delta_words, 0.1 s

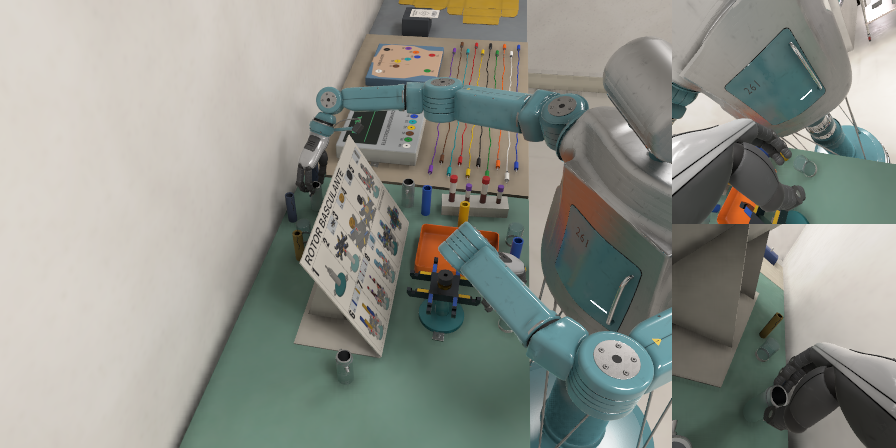R -109 939 1166, -1 100 -3, -61 -3 -79, 29, tips 15 22 124, 24 66 125, 6 68 125. L 269 869 703, 0 100 0, -80 0 -60, 41, tips 15 -19 124, 23 -74 125, 6 -75 125. Base. Camera 1020, -4 68 73, 100 6 0

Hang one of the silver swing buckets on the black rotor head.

R right 0 close 5t500506500i500499500m500497499 L open 1t500500500i500500500m500500500 B500500500
